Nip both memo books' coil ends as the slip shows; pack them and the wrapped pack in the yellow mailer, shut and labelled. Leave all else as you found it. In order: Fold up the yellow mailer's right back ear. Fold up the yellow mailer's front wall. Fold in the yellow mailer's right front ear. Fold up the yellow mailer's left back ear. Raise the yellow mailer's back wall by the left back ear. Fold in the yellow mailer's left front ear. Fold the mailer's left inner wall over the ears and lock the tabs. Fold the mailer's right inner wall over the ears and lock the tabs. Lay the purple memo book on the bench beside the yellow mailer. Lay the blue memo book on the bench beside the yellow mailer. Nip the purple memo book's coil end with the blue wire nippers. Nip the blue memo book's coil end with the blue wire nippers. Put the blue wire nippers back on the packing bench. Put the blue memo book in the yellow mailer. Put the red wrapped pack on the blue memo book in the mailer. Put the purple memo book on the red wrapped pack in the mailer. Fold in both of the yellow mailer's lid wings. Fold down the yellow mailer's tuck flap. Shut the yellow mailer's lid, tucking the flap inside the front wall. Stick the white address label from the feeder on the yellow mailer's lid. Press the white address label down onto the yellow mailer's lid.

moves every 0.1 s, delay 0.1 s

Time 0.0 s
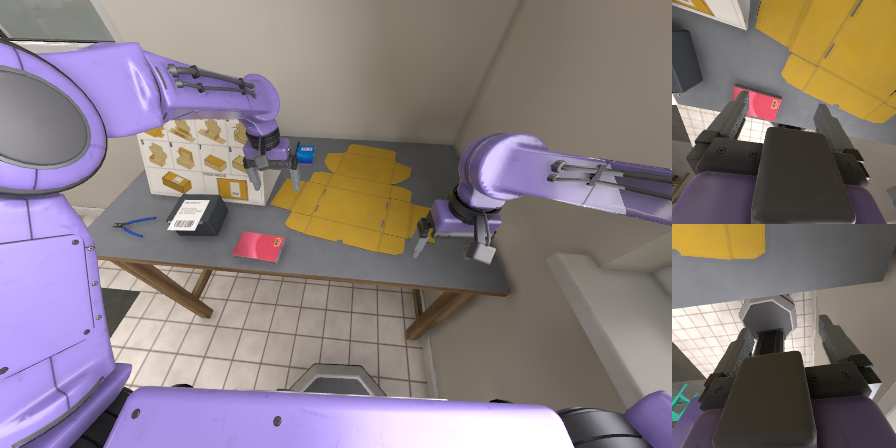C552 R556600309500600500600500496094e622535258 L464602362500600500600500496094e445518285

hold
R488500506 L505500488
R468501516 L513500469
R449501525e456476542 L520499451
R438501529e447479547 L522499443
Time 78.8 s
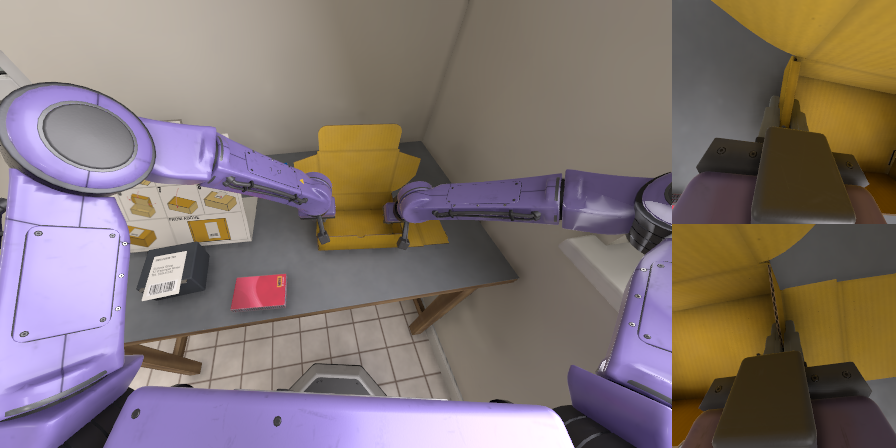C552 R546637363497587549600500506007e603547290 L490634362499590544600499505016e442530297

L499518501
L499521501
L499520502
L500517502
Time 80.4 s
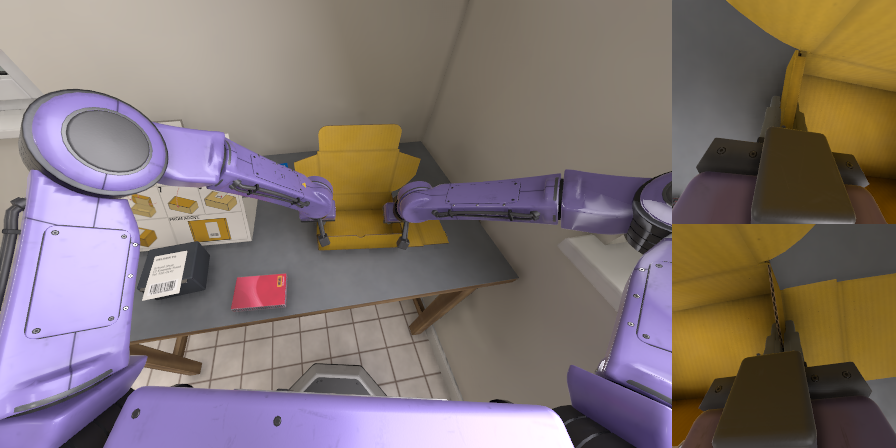C551 R546637364497587549600500506007e603547291 L489637363497590543600500506013e444532299

L500515503
L499515503501500500508
L499515503
hold
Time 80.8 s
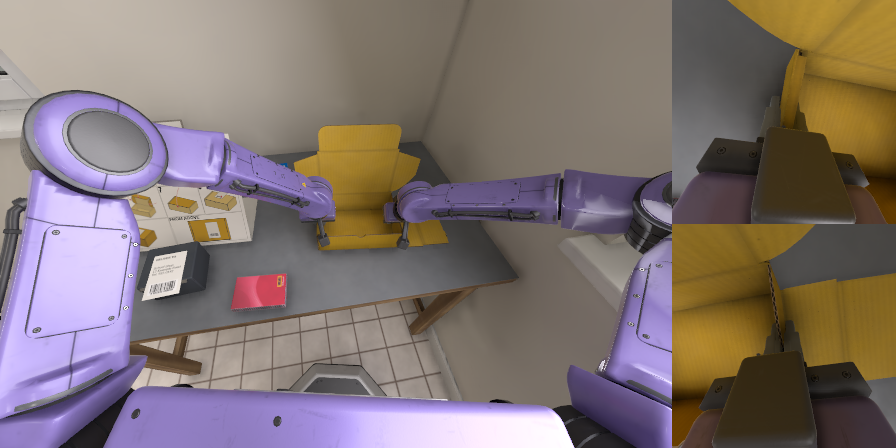C551 R546637364497587549600500506007e603547291 L489638362498591542600500506014e444532299

hold
hold
hold
hold
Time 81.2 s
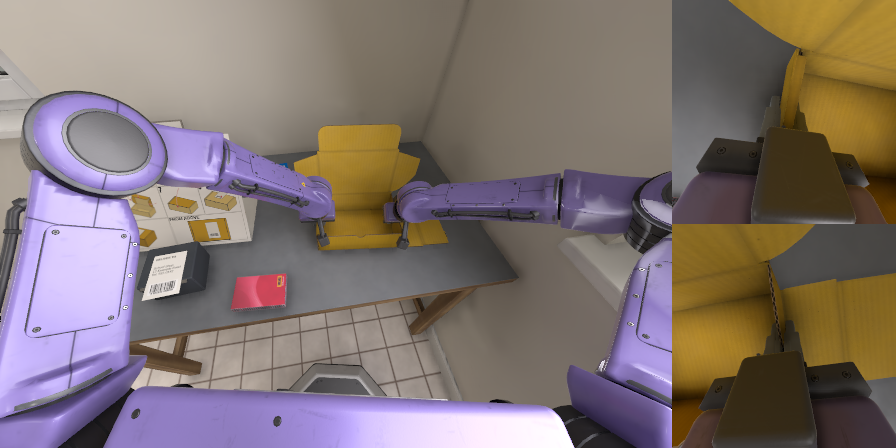C551 R546637364497587549600500506007e603547291 L489638362498591542600500506014e443532299

hold
hold
R500501501 L498513504503500500490e506504502
R500495501 L498512504
R500494501 L498511504
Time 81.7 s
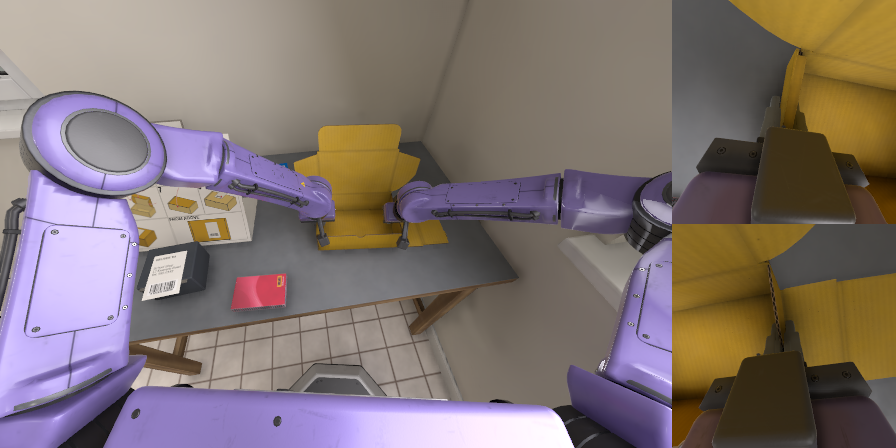C551 R546637364497587549600500506007e603547290 L489638362498591542600500505013e443532299

R499493501501499500517 L498510504
R499495501
R500492501500499501504
R501477501499500501500e507492491
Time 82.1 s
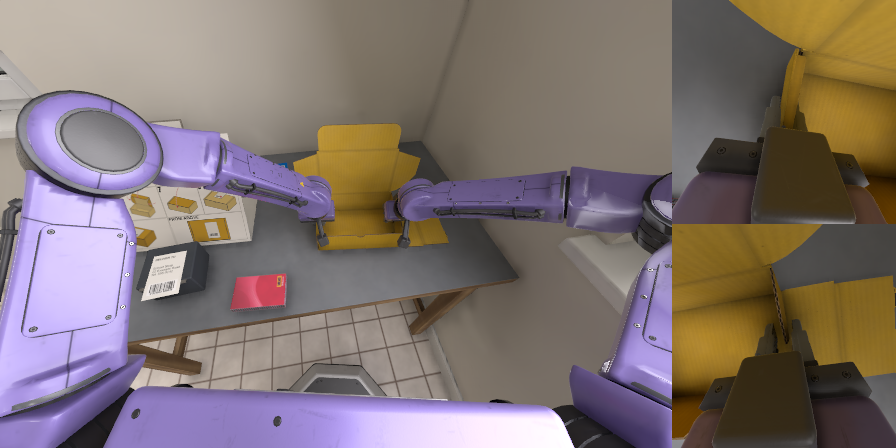C551 R546635363497587550600499506026e603545289 L489638362498591542600499505013e442532299

R503460500497501500503e509485486
R508452499495501500500e511483482
R515458497492501500510e511486483
R525473497487501500500e513496486
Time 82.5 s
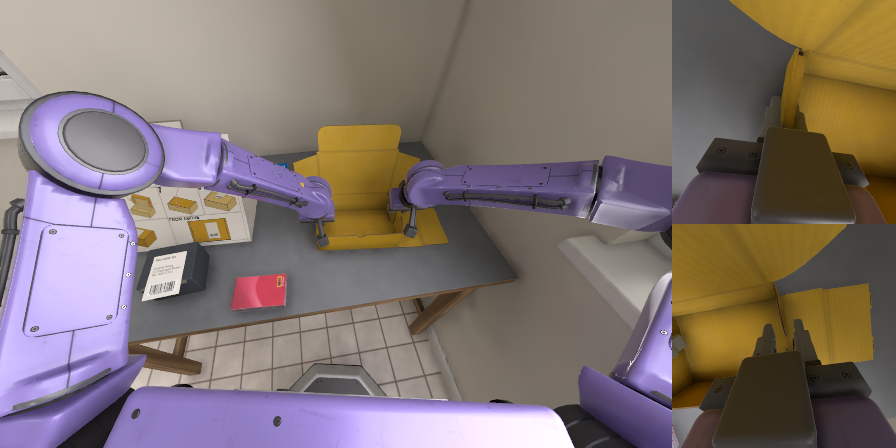C551 R548622362497588547600500506039e606542285 L489638362498591542600499505013e442533299

R533487496482500501510
R539498496479500501500
R541506496478499501517
R539516497479499501500
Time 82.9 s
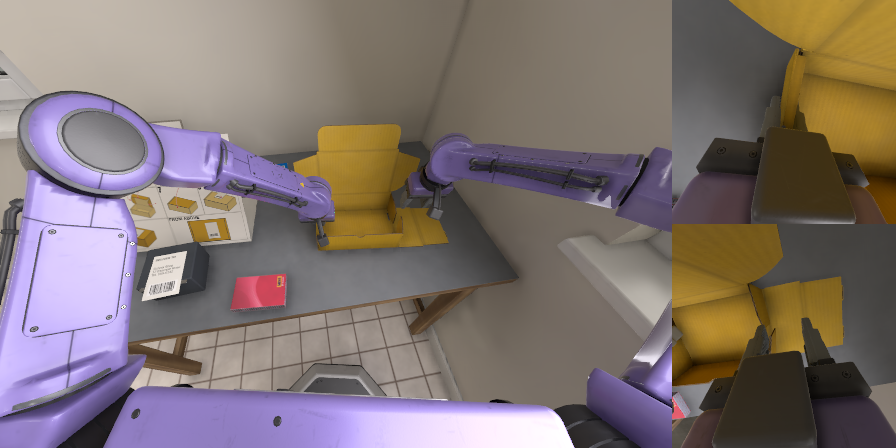C552 R559617360496595530600502505063e610541281 L489638362498591542600499505013e442533299

R537527499481500501520
R534538501483500501500e501524512
R532544503486500501507
R525542503489500501500
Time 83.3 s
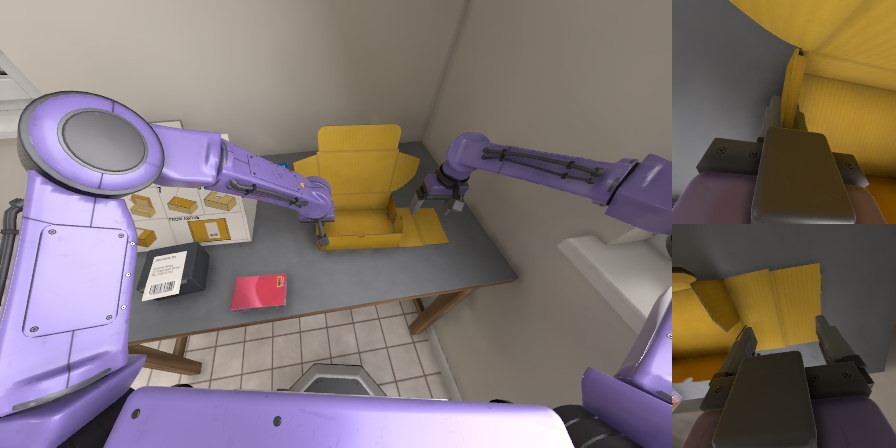C552 R571625360495600508600505505093e611547283 L489638362498591542600499505013e442533299

R517537502493500500500
R508530502496500500500
R503525502
R500516502
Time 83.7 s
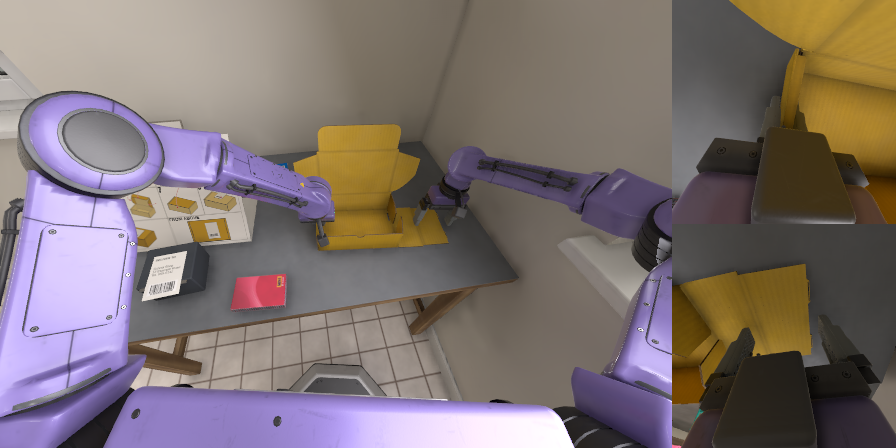C552 R577637360494600500600506505093e610554287 L489638362498591542600499505013e442533299

hold
R499503502
hold
hold
R496502502 L499510504
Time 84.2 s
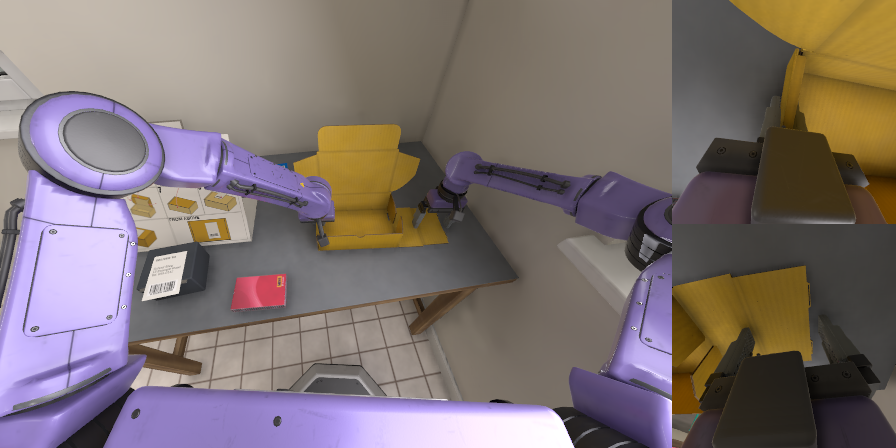C551 R577640360494600500600506505093e610555288 L489638362498591542600499505013e442533299

R492501502
R489501502
R489502502
hold
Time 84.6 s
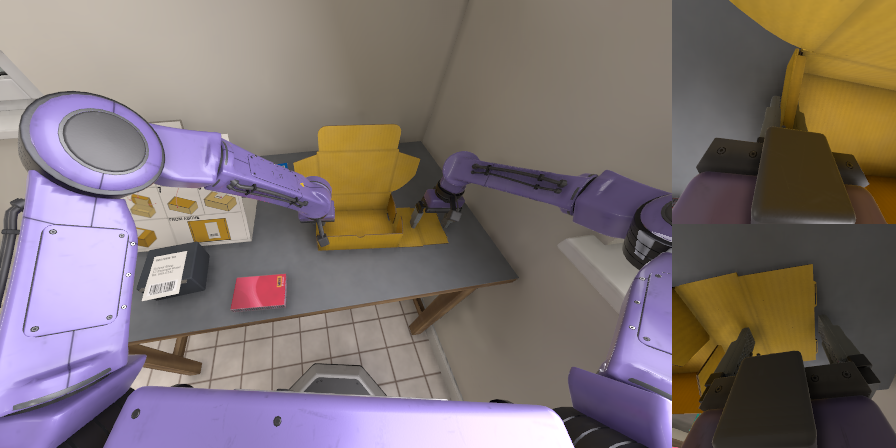C551 R575640360494600500600506505093e609555288 L489638362498591542600500505013e442533299

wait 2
R497502501
R496501501
R496497501
R495492501
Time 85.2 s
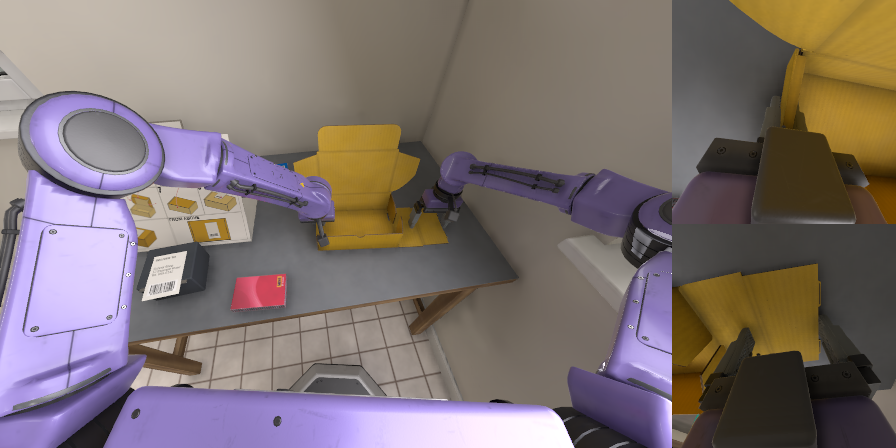C552 R574640360495600500600505505094e608554289 L489638362498591542600500505013e442533299

R494486502e502497497
R493483502
R490481502
R488481501
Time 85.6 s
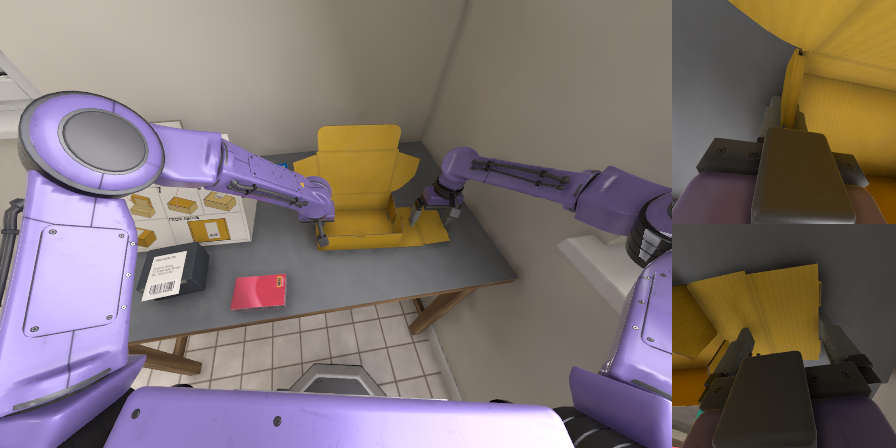C551 R574636360495600500600505505094e609553288 L489638362498591542600500505013e442533299

R485482501
R483483501 L498510504
R482485501 L499510504
R483487501
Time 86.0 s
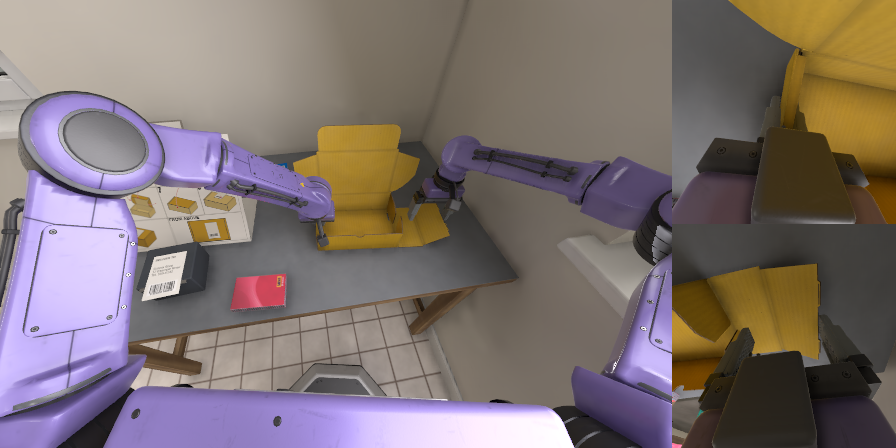C551 R571629360495600500600505505094e607550288 L489638362498591542600500505013e442533299

R495494502499499503500
R509502502499499505500
R521518503499500506500
R525529503500500506500e517521494
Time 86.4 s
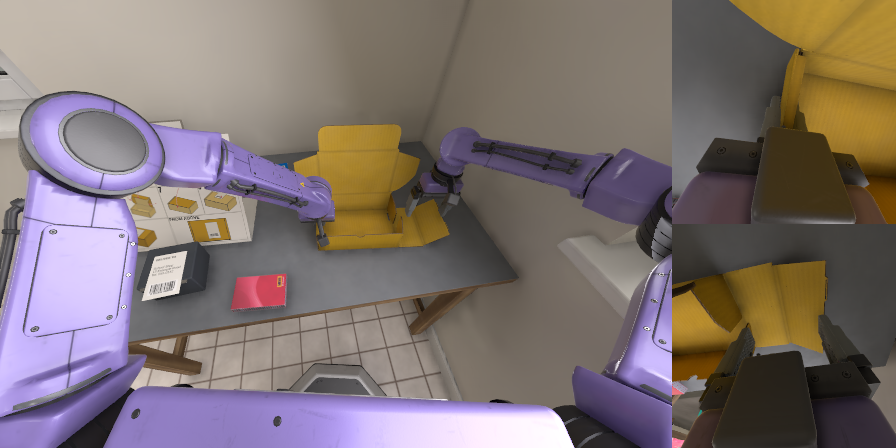C551 R569625359494600499600506505093e607548287 L489638362498591542600499505013e443533299

R518527503500500504500
hold
R502505502
hold
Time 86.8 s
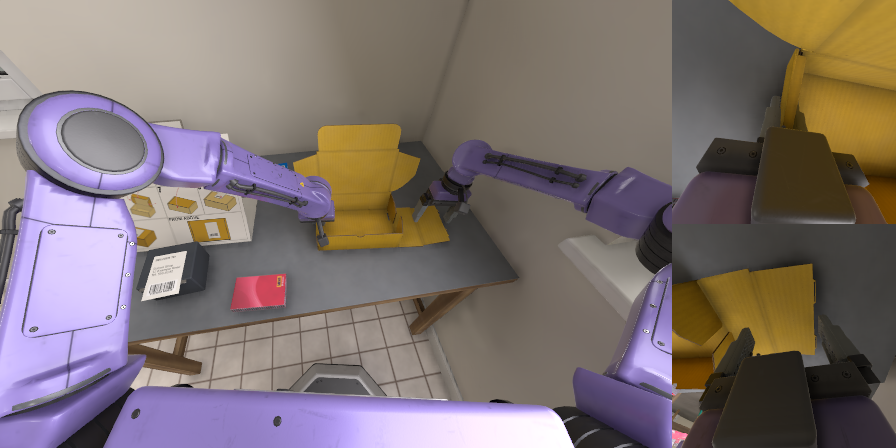C552 R575633360488599499599512506093e611554286 L489638362498591542600500505013e442532299

hold
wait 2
R499502503
hold
hold
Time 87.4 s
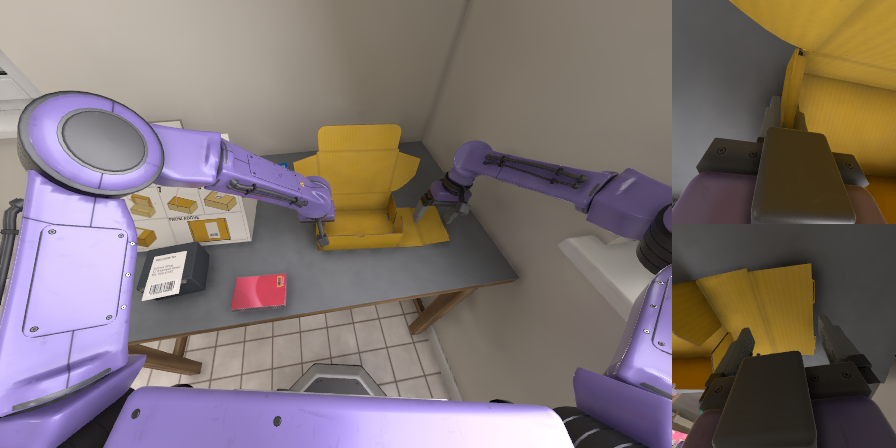C551 R575633360488599499599512505093e612554286 L489638362498591542600500505013e442533299

hold
hold
R500512502499500501500
R500521502499500502500
R497522502
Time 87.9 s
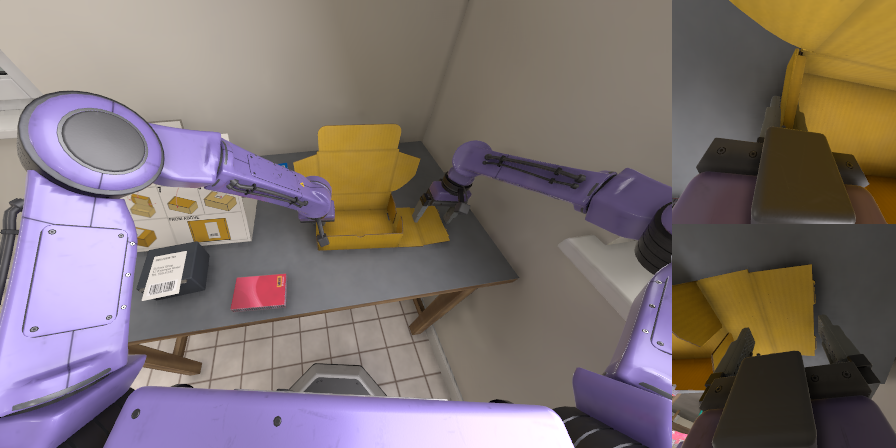C551 R575633360488599499599512505093e611554286 L489638362498591542600499505013e442533299

R493511502500500501500
R491495502
R490483501
R489474502500500501500
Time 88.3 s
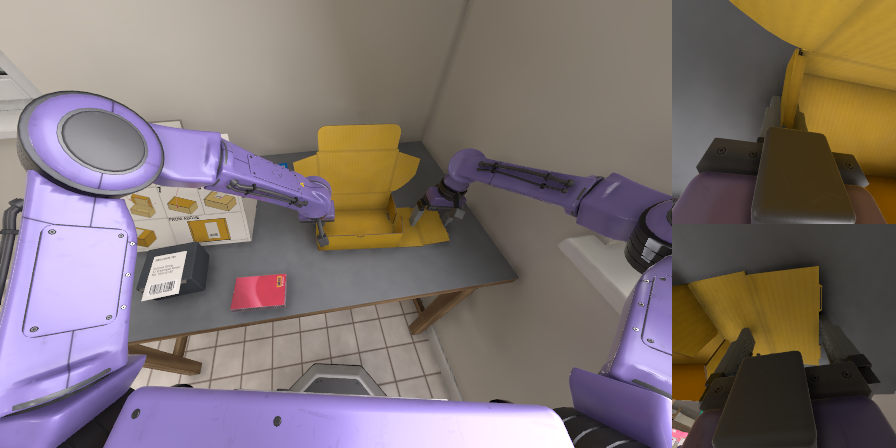C551 R574638360487599499599514506093e611556288 L489638362498591542600500505013e442533299

R484469501500499503500e500489496
R479465501500499504500e499490497
R475461501500500506500
R471459501502500508500
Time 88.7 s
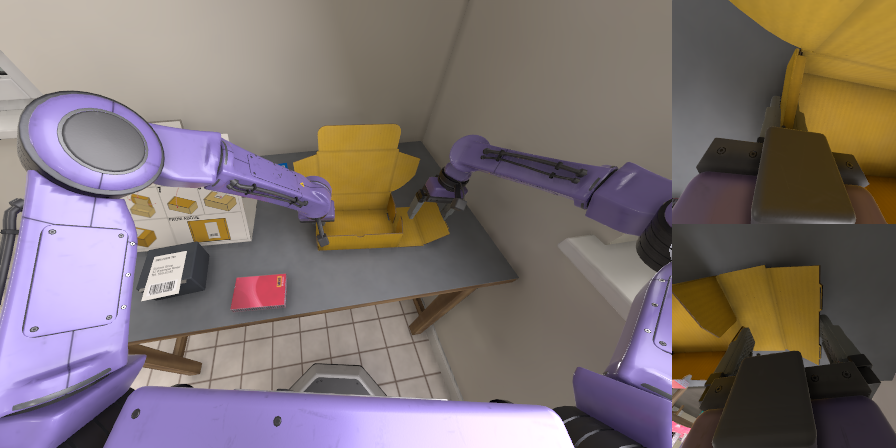C551 R570628360485599499599515506093e610552286 L489638362498591542600500506013e442532299

R466458501505501511500
R462460502508502514500
R460464505511504517500
R458469507513505518500e512501489
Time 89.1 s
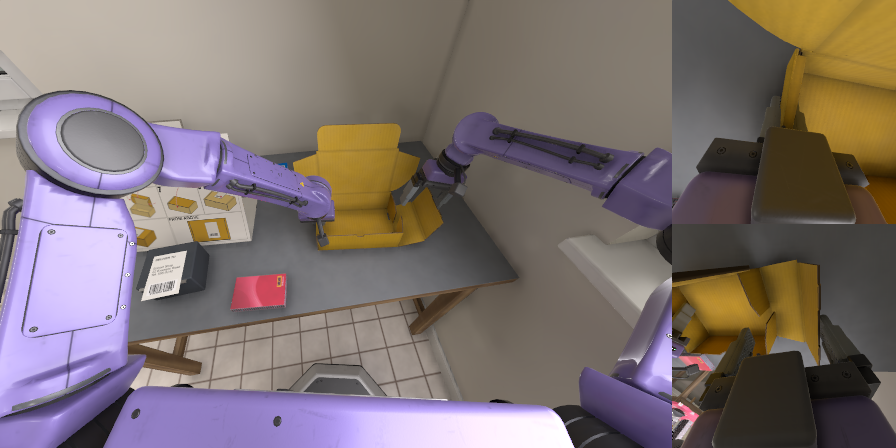C551 R559613359474596504596526506093e611547284 L489638362498591542600499505013e442532299

R456474509514506517500e511503491
R455481510514507516500
R457488511514507516500
R467499512514508516500
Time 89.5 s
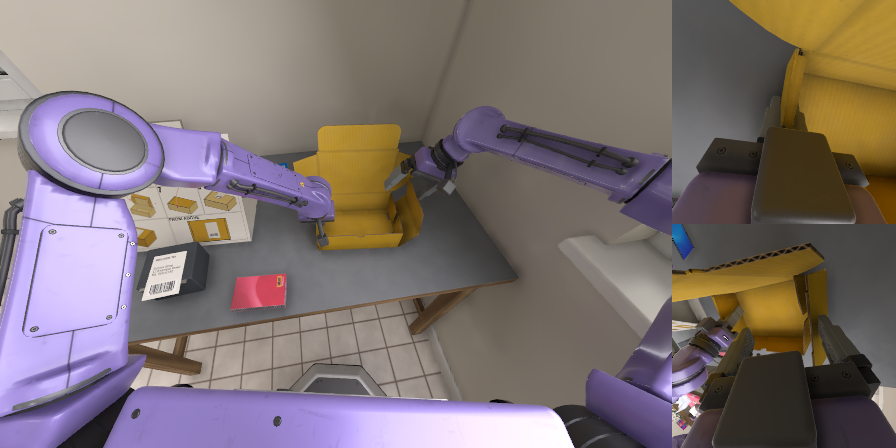C551 R545604361457588521590543505093e614547280 L489638362498591542600500506013e442533299

R479508511513507514467
R488518509509506510500
R491523506506504505460
R492525504503502500476
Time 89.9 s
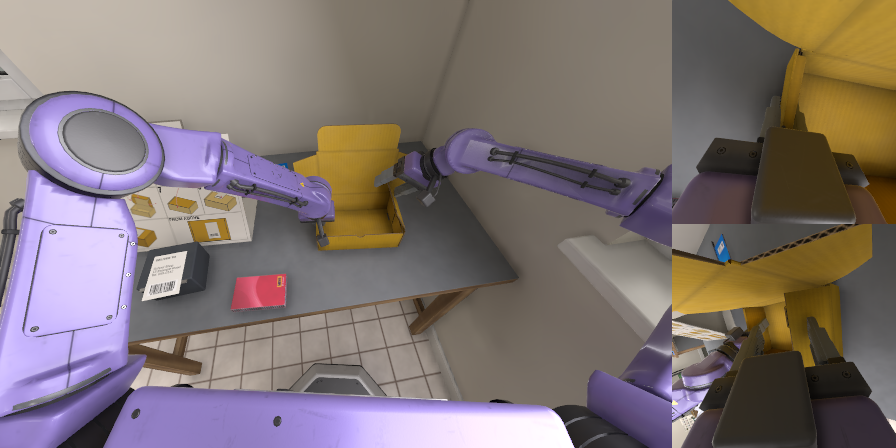C551 R536604364446575538583556505060e617549279 L489638362498591542600500506013e442533299

R495524503501501496492
R501520502500500493500
R506516503500500491485e495497504
R510513503500500490500e495496503
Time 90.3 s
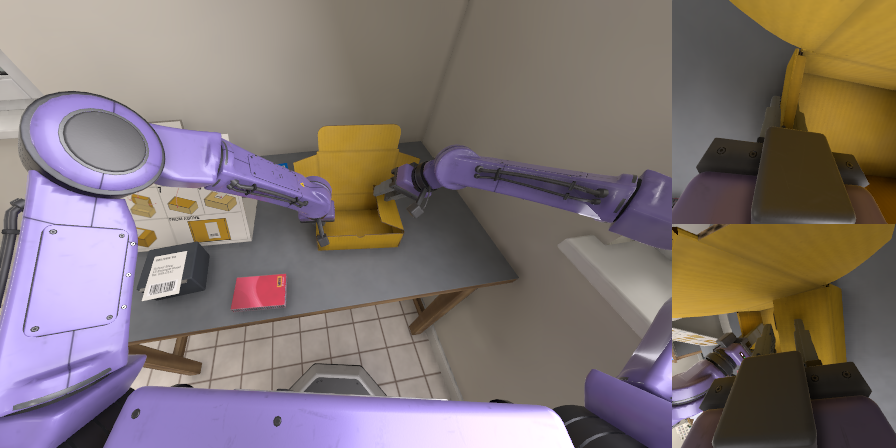C551 R534611365449575541584554505030e615549281 L489638362498591542600500506013e442533299

R510511503500500489486
R509509503500500485500
R506505502500500480500
R503503502500500477500
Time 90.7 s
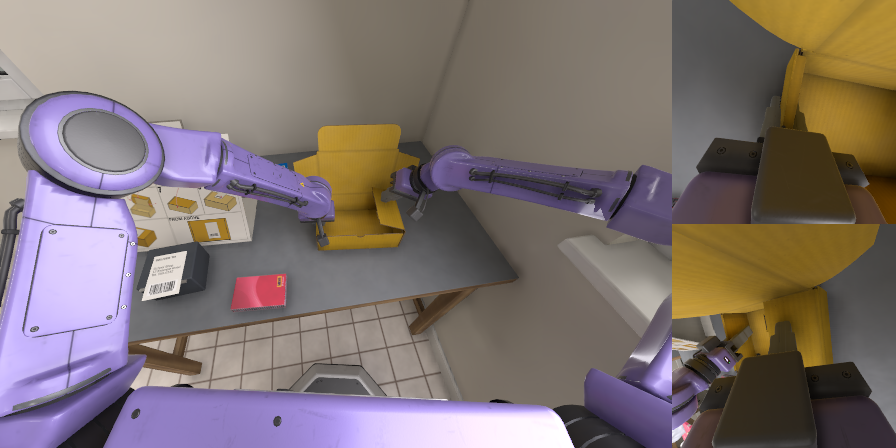C551 R537614365458581542590544506000e613547282 L489638362498591542600500506013e442533299

R503502502500500476500
R508501503501500476500e471477508
R515501504501500477523
R521501504501500482500
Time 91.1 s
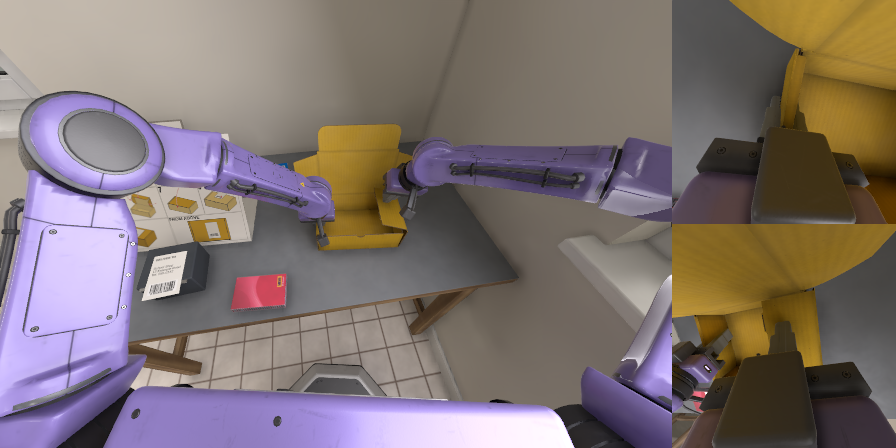C551 R538614365481588543598518506000e603537285 L489638362498591542600500506013e442533299

R524503504500501488540
R522506504500501493539
R517511503500500497540
R505517503500500499532
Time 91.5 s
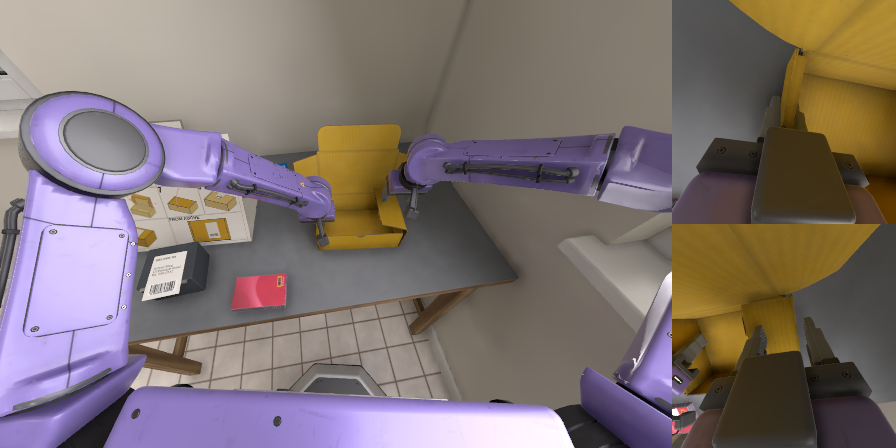C551 R546614365497590543600501506063e600534284 L489638362498591542600500506013e442533299

R495524502
R491529502e491509512
R492532502
R496534502
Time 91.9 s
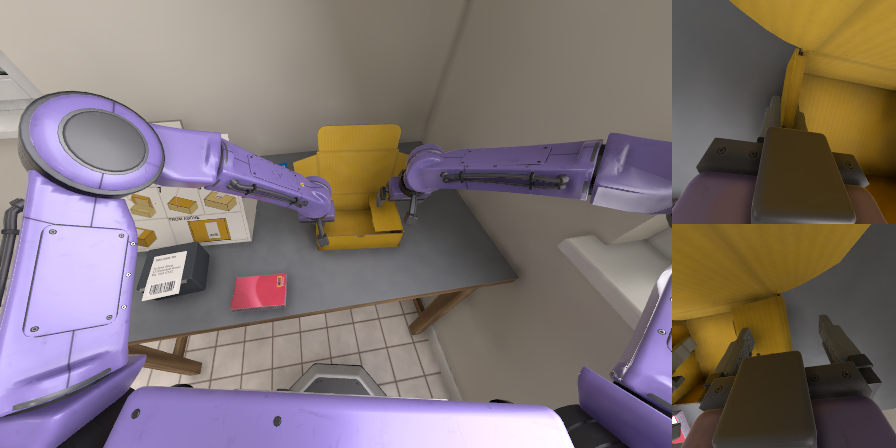C551 R546621365497590544600500506094e599536286 L489638362498591542600500506013e442533299

R499534502499500500486
R500532502
R500527502500500499460
R500518502
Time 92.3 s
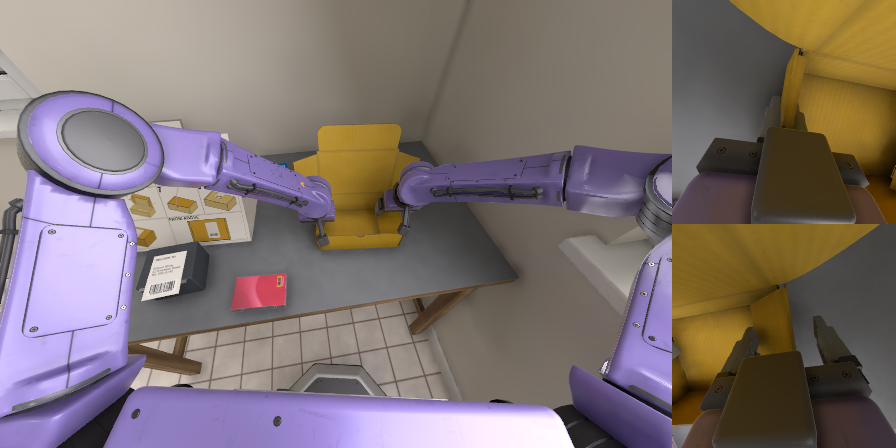C551 R545631365497590543600501506080e597539290 L489638362498591542600500506013e442532299

R502509502500500499482e502505502
R503504502e505504500
R505502502499500500490e505503499
R505501502
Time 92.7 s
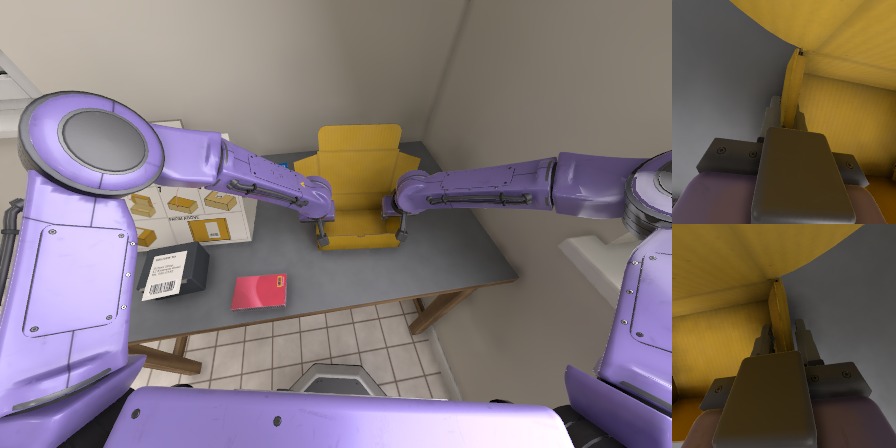C552 R545635365498590544600500506033e597541291 L489638362498591542600499505013e442533299

R506500503
hold
hold
R504501503500500499489
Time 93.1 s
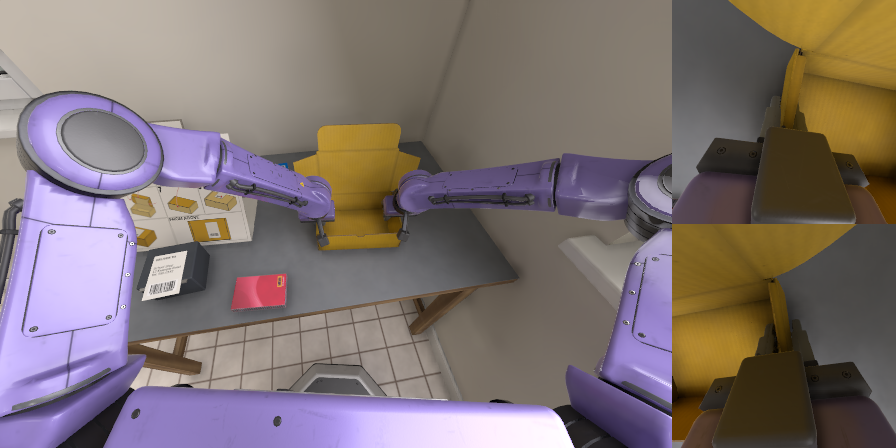C552 R546635365497590543600501506024e598542291 L489638362499591542600499505013e442533299

hold
hold
hold
R503502503500500499496
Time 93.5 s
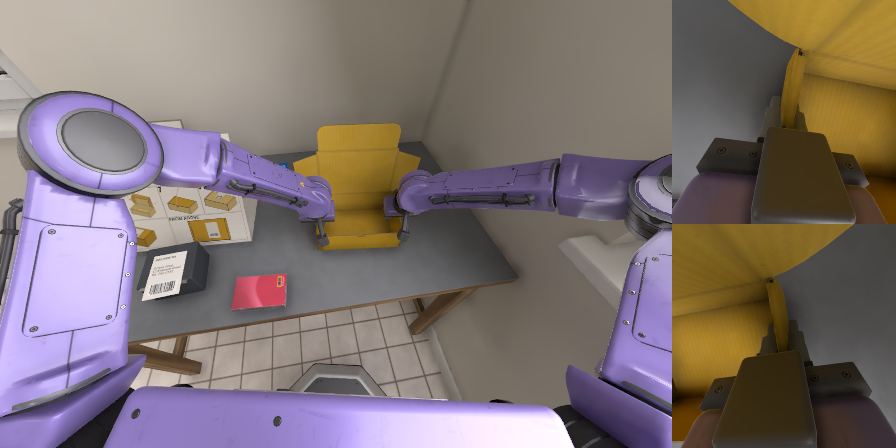C552 R546636365497590543600501506016e598542291 L490638362499591542600499505013e442533299

R503506503
R503510503
R503512502
R502514502
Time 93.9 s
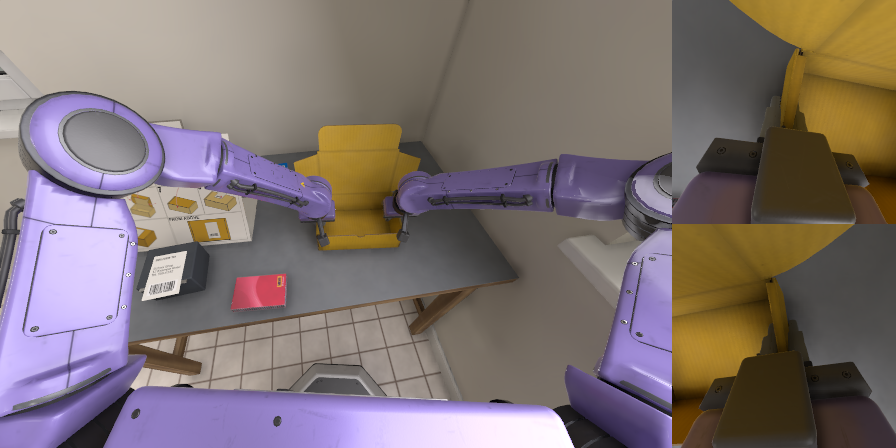C551 R546636365497590543600500506015e597542291 L489638362498591542600500505013e442533299

R502517502 L498510504
R502518502
R501518502
R501517503500499500493
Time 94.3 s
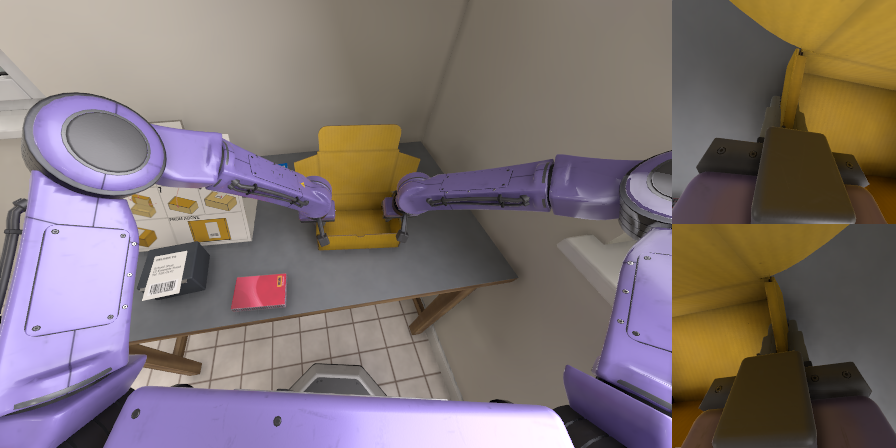C551 R546637366498590543600500505015e596542293 L489638363498591542600499505013e442533300

R501516503501499501493 L498510504
R501515503501498501493
hold
hold
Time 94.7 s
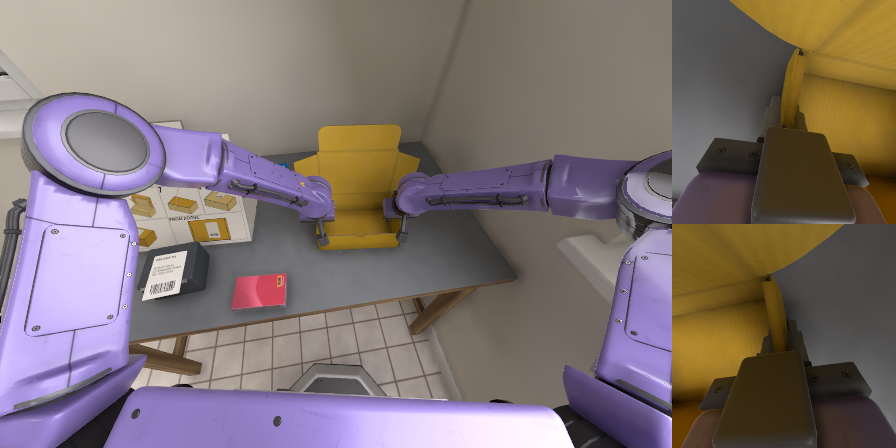C551 R546638366498591542600500505014e596543293 L489638362498591542600499505013e442533300

R500513504502499500500
hold
hold
R501513504 L498510504
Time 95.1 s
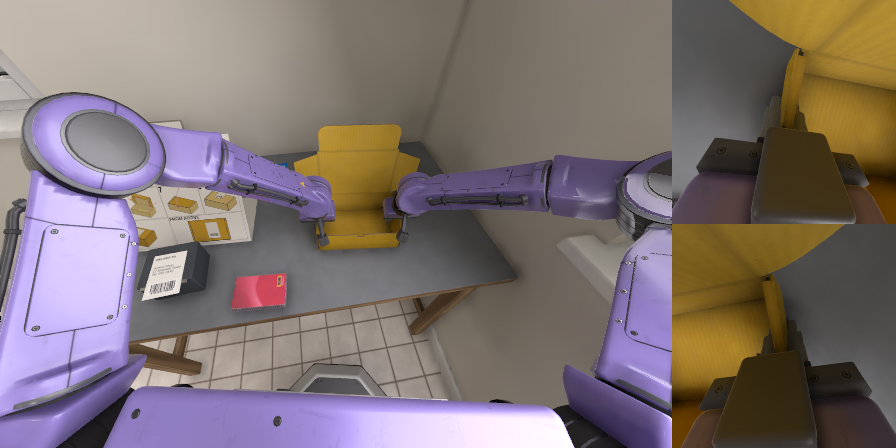C551 R546638366498591542600500505013e596543293 L489638363498591541600500505013e442533300

L498510504503500501500
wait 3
R500506503 L499503503
R499500503502499500510 L500497502503500501510
R499499503502499500504 L500496502503500501504
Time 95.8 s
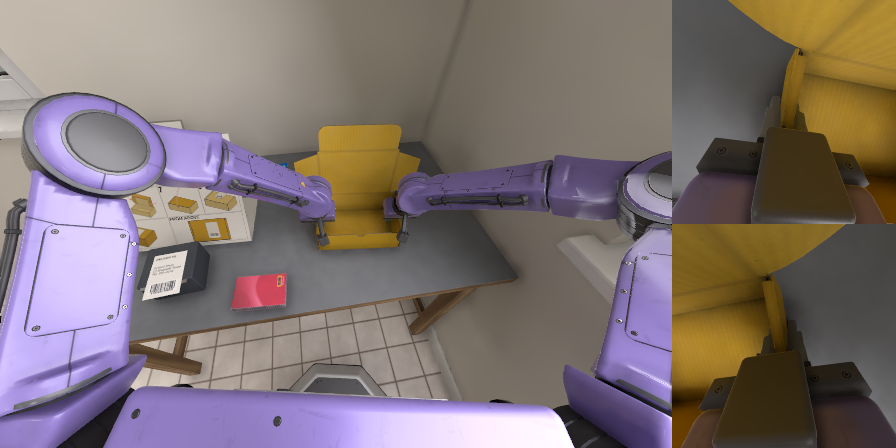C551 R546638365498591542600500505013e596542292 L489638362498591541600500505013e442533300

R500499503
R500500502502500500500e503502500 L501498501502500500500
R500501502501500500518e503502500 L501499501501500500518
R500501501501500500500
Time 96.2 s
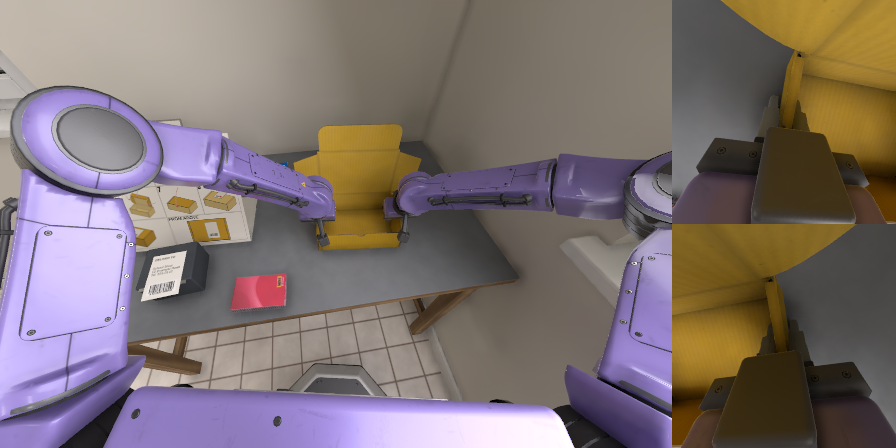C552 R546637365497590543600500506017e597541291 L489637362497590543600500505017e443531297

hold
hold
R500498501 L500497500
R500480501 L500478500
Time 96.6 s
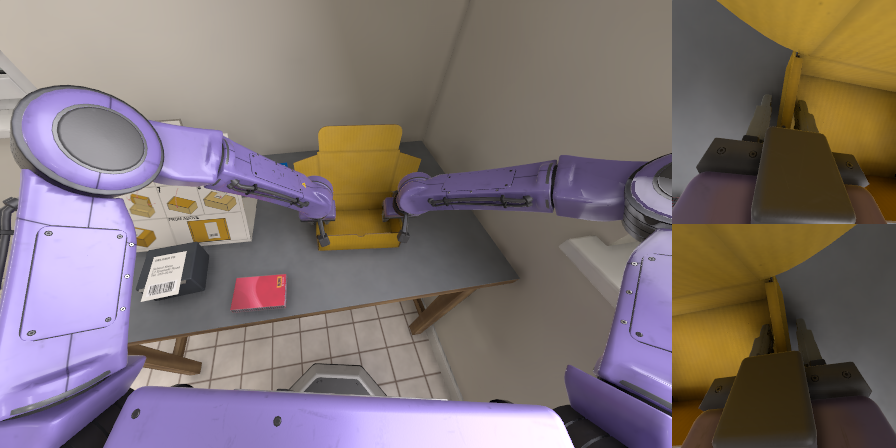C552 R546637365497590543600500506035e597542290 L489637362497590544600500505035e444531297

R500458500 L499456500500500500505e481482487
R499440497500500500500e510478480 L496438498499499500500e473477481
R498437490498500500506e511478478 L489436494498497500513e470478479
R495449475496499500500e511480476 L473448488495493499500e465481477
